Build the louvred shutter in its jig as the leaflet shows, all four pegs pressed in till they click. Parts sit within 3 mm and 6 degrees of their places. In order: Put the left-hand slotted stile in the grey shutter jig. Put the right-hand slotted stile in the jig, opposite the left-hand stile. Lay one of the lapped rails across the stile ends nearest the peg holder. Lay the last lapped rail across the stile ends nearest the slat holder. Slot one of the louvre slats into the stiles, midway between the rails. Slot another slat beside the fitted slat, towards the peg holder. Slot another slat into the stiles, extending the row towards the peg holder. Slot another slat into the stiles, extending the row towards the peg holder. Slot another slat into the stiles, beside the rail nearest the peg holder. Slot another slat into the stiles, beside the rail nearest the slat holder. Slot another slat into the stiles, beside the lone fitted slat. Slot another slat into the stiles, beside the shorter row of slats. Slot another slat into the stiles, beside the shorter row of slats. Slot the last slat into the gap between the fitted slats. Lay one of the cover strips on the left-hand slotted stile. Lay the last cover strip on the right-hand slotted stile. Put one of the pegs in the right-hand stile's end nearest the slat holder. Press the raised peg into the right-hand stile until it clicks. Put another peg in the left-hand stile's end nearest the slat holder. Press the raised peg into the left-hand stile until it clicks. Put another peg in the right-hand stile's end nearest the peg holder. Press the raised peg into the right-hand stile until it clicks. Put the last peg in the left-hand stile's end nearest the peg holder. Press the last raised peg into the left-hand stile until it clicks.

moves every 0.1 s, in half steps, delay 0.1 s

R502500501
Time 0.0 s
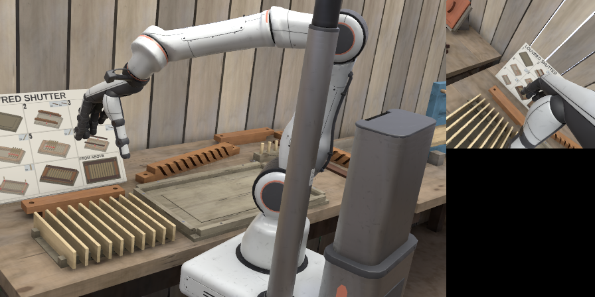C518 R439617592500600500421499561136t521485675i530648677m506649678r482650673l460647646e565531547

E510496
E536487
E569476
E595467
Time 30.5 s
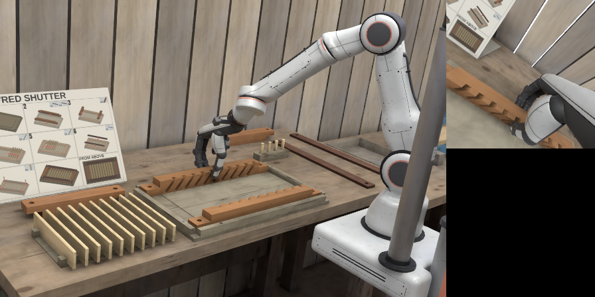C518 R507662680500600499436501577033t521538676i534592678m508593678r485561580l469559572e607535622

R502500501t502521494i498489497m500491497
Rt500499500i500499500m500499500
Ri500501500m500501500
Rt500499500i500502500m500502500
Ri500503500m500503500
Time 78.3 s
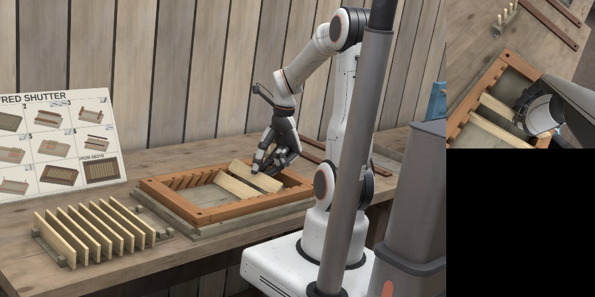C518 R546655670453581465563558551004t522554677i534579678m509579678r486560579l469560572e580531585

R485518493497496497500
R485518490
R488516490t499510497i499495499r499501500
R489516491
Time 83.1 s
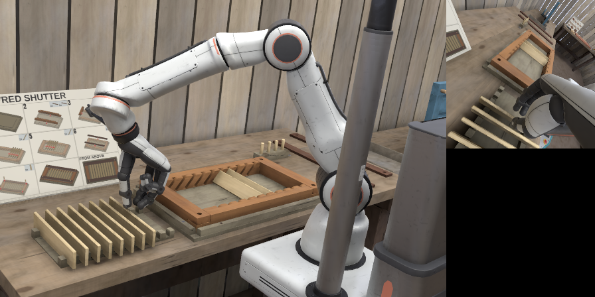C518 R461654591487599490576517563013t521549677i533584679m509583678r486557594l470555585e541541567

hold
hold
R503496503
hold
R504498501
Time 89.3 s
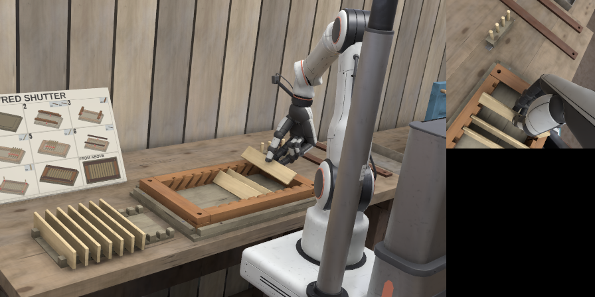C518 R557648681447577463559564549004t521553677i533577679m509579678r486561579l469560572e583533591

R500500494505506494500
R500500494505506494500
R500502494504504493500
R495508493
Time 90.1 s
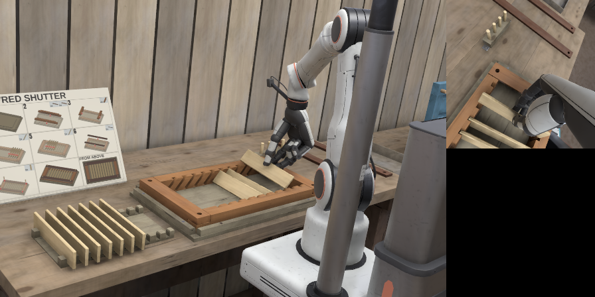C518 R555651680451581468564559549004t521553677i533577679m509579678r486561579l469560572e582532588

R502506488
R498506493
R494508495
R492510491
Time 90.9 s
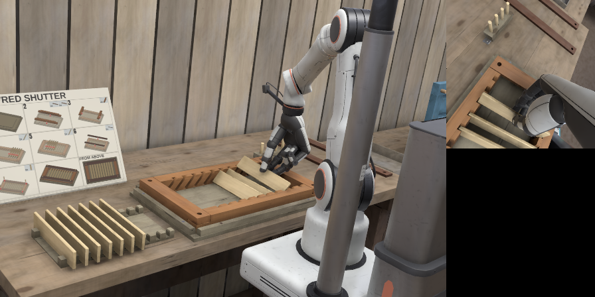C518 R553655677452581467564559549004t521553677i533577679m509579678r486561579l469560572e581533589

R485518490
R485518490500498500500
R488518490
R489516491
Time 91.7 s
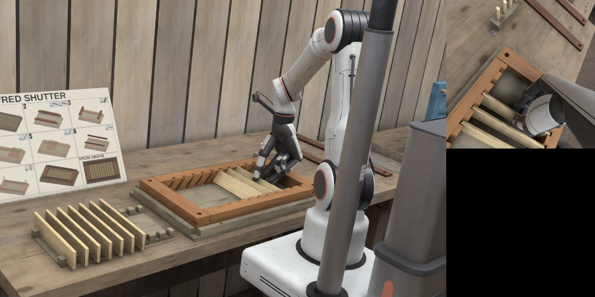C518 R548662673454581464564559550004t521553677i533577679m509579678r486561579l469560572e579534592

hold
R498498499
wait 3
R501500498t501506498i499496498m500498499
Rt500501500i500499500m500499500
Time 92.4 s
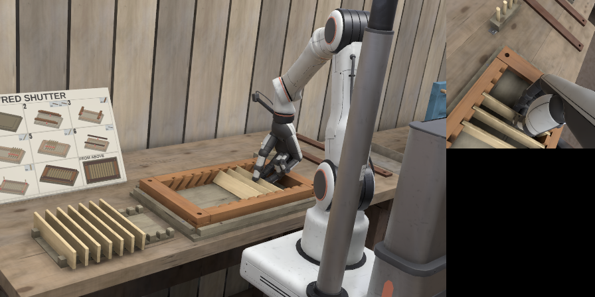C518 R548662673454581464564559550004t521553677i533577679m509579678r486561579l469560572e579534592

Rt500499500i500501500m500501500
Rt500499500i500502500m500502500
Rt500498500i500502500m500503500
Rt500497500i500503500m500503500
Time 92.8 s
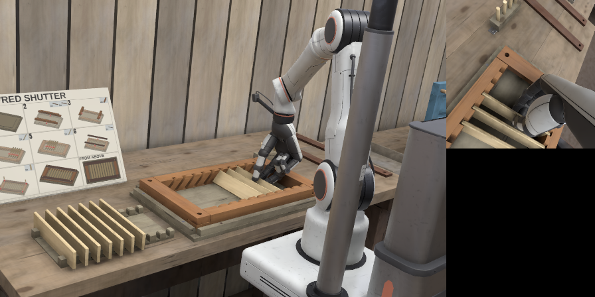C518 R548662673454581464564559550007t521551677i534579679m509581678r486561579l469560572e579534592

Rt500495500i500507500m500505500r500500504l501498504
Rt501497499i500506499r500498505l500498504
Ri500503499r500497510l501497508
Rm500500499l500499505
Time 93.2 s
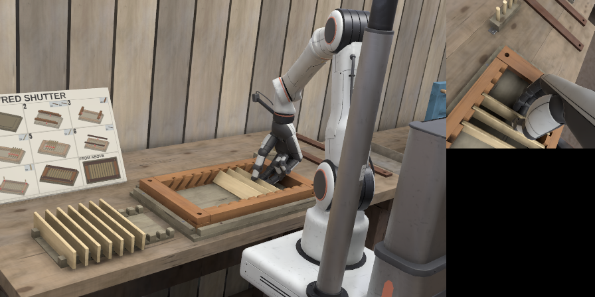C518 R548662673454581464564559550017t521547677i534586678m509586678r486559584l469558576e579534592

R506486502t500502500i500498500m500498499r500500505l500500504
R515466510m500498500r500500503l500500502
R501450498501500498500r500500503l501500502
R468444470503500497500l501500502
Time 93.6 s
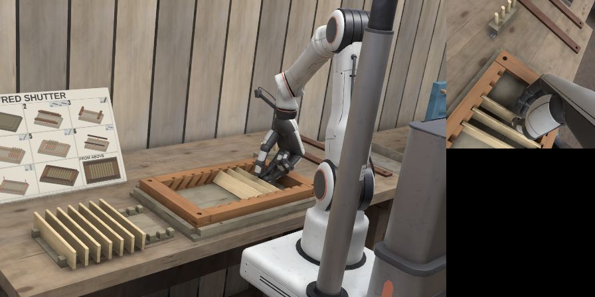C518 R549657675454581464564558550014t522549676i534584678m509584678r486558591l469557581e580533591

R440448444505500494500r500499502l501500502
R428456434506498492500l500499502
R423466430505498491500
R422478428504498493500l500499501
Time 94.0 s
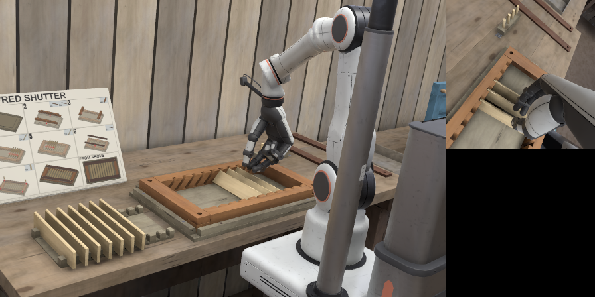C518 R536647663458585468567552553014t522549676i534584678m509584678r486557594l469556584e580530578

R422488428505498494500
R419492426505498494500
R423498427504498493500l501500500
R421500426505498494500
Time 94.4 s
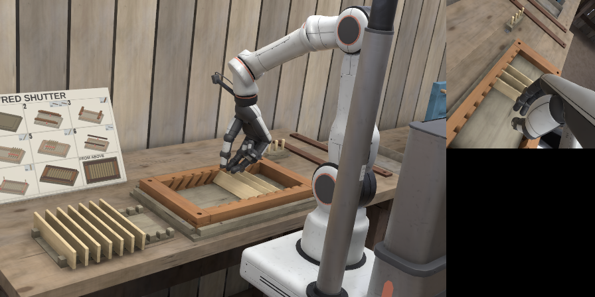C518 R519644647465589472570545556013t522549676i534584678m509584678r486557594l469555584e581529570

R421502426505500494500
R423502427505500494500
R421504426504498493500
R423504427502498494500
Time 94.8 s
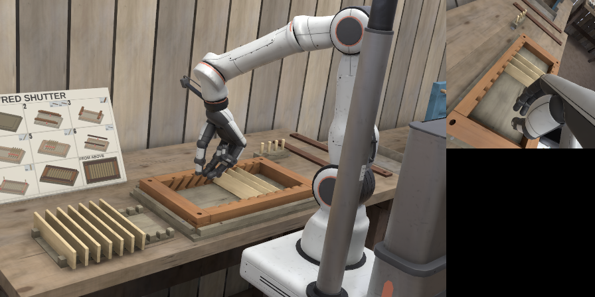C518 R502645631471593478573537558013t522549676i534584678m509584678r486557594l470556584e579529570

R423506427504498495500
R421508426505498494500
R421510426504498493500
R423514427502500494500
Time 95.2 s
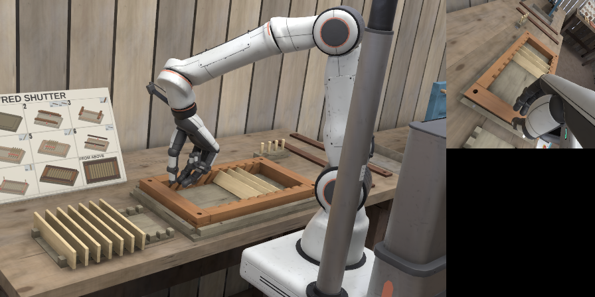C518 R485646615477596482574529560013t522549676i534584678m509584678r486557594l470555584e569531571

R423516427504500495500
R423518427505498494500
R423518430504498493500
R425520431502498494500
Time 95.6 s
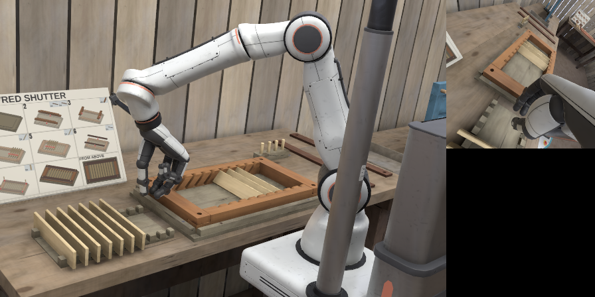C518 R468650599483598487576521562013t522549676i534584678m509584678r486557594l470555584e552536570

R435518440503498497500
R452514454503500497500
R471508473
hold
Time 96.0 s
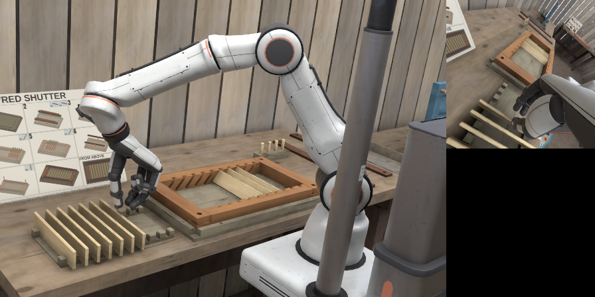C518 R455654587488599490576516563013t522549676i534584678m509584678r486557594l470555584e537543566

R501498498
R503498500
hold
R500506500
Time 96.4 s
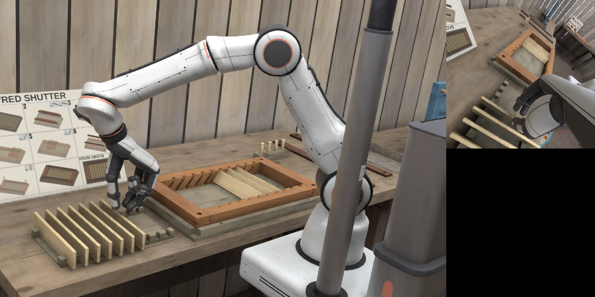C518 R454654586487599489576517563013t522549676i534584678m509584678r486557594l470555584e536544566

R500518500499498502500
R501524498
R503522500
R503518500
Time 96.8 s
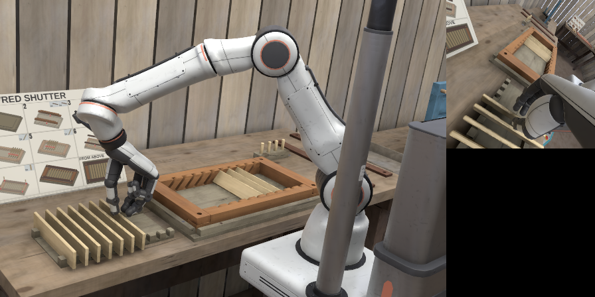C518 R454658586487598489576518563013t522549676i534584678m509584678r486557594l470555584e535545566

R506516502
R507514504
R509510505
R508506506
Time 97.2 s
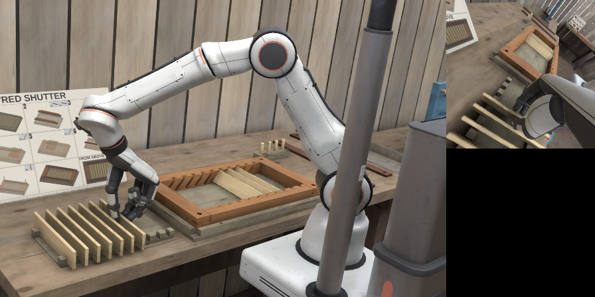C518 R455662586487598489576518563013t522549676i534584678m509584678r486557594l470555584e534546566

hold
hold
Rt500502500i500497500m500497500
Rt500504500i500495500m500495500
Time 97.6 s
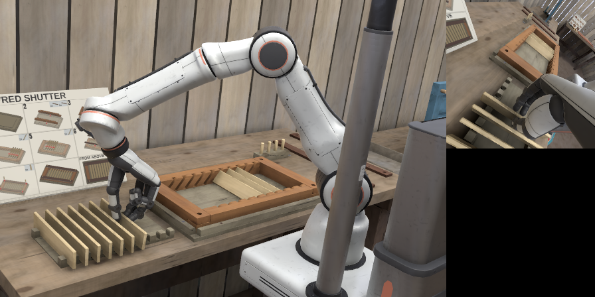C518 R455663587486598489575518563013t522549676i534584678m509584678r486557594l470555584e534546566

Rt500504500i500495500m500495500
Rt500504500i500494500m500495500
Rt500499500i500494500m500499500
Rt500503499i500499499m500498499
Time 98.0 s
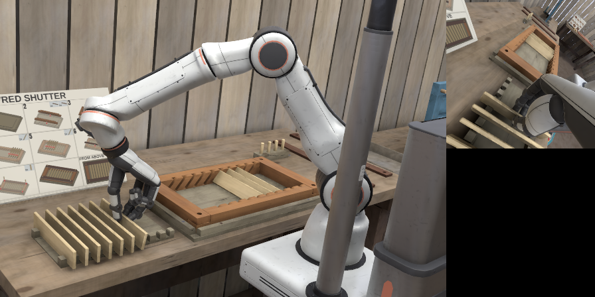C518 R455663587486598489575518563005t522552677i534578679m509578679r486557594l470555584e534546566

Rt500508497i499498498m500498498r500501497l500500498
Rt501513496i499498498m500496498r500500496l501500496
Rt501511497i499496499r500500496
Rr500500496l501501496
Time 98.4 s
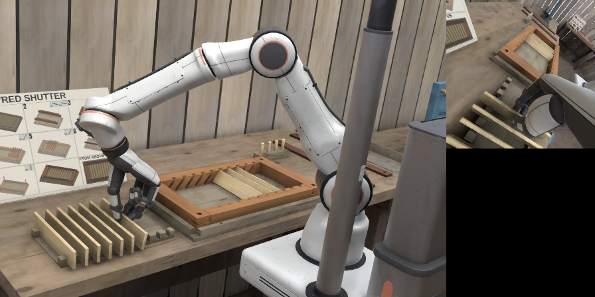C518 R455663587487598489575518563004t522553676i534578678m509578678r486557590l470556582e534546566

R503494500t501508497i499495498r500500496l501501496
R506476502m499495498r500501496
R512456508r500501496l500501497
R526444522499500502500t501509498r499501496l500501497
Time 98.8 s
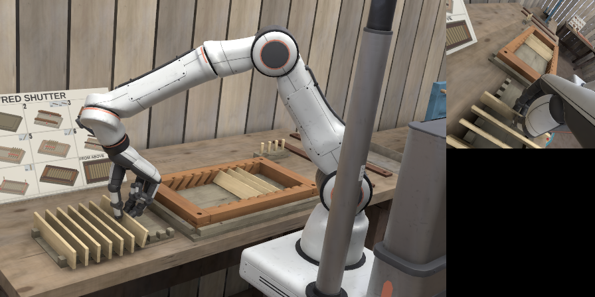C518 R456660587486598489575518563004t522553676i534578678m509578678r486557586l471557577e535545566

R544442537496500505500
R557444551496500507500r499501497l500501497
R566448558496500507500
R572454564495500506500
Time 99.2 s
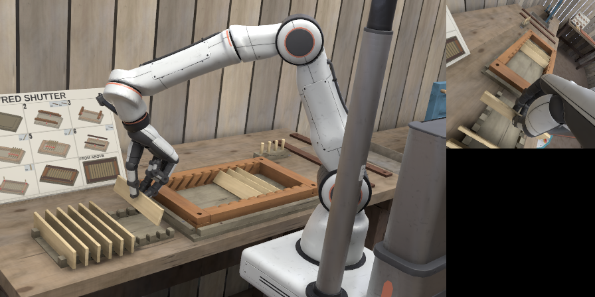C518 R465647596482597486574523563004t522553676i534578678m509578678r486558581l469558574e548538569

R575462566495502506500r500502499l500501499
R577472567496502507500
R578478569496500507500
R578486572495500506500r500502499
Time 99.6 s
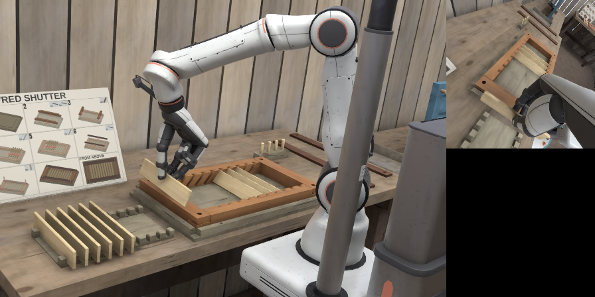C518 R481640611476595482573530561004t522553676i534578678m509578678r486560580l469559572e566531570

R578494572495502506500
R578498569496502507500
R580500570496502507500
R578500572496502507500
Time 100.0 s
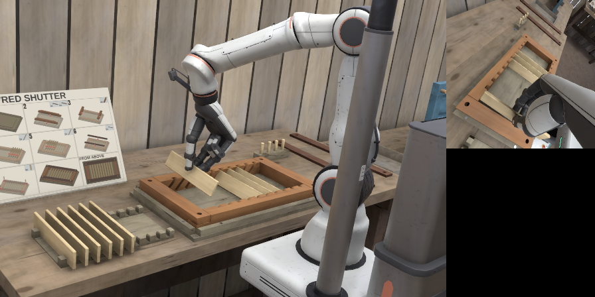C518 R498638626469592477571538560004t522553676i534578678m509578678r486561580l469559572e579529568

R578500572496500507500
R577500570496500507500
R578500572495502506500
R580500573495502506500
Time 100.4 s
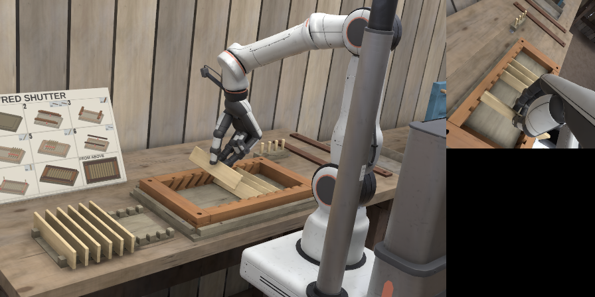C518 R515639642463589473568546557004t522553676i534578678m509578678r486561580l469559572e585529565

R580502573496502507500
R577502573496502507500
R577502573496502507500
R577508573496500507500
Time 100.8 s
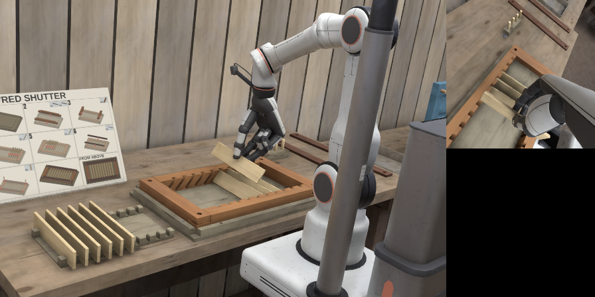C518 R532639658457585469565553554004t522553676i534578678m509578678r486561580l469559572e584529568

R577512570496500507500
R578520572496502507500
R575524569498502506500
R572528566496502505500
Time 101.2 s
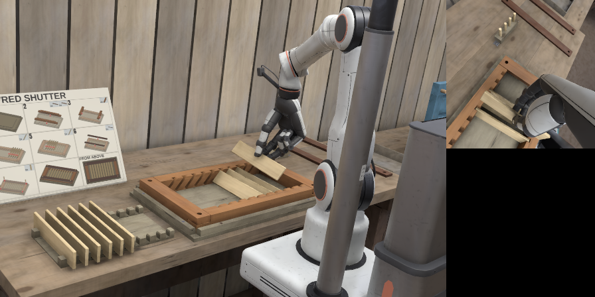C518 R549642673451580465561560552004t522553676i534578678m509578678r486561580l469559572e582530579

R568530562495502506500
R552528550498502506500
R537520534500502503500
R518510516
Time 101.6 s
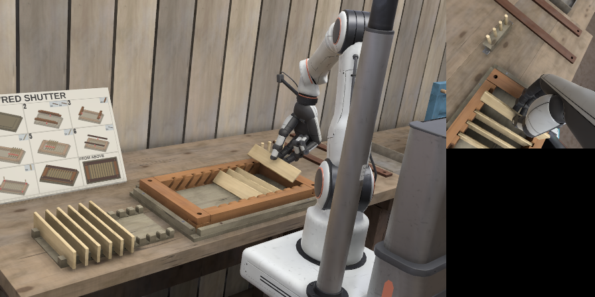C518 R562648686447576463558565549004t522553676i534578678m509578678r486561580l469559572e584534594

R505504504
hold
hold
hold
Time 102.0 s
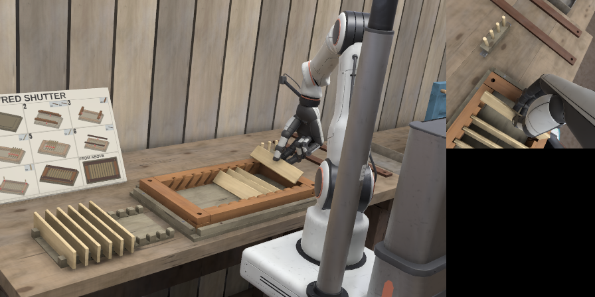C518 R563649687447576463559564549004t522553676i534578678m509578678r486561580l469559572e584535596

hold
hold
R498498499
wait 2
R500498497
hold
R500498497500498500500
R503500497503496497500
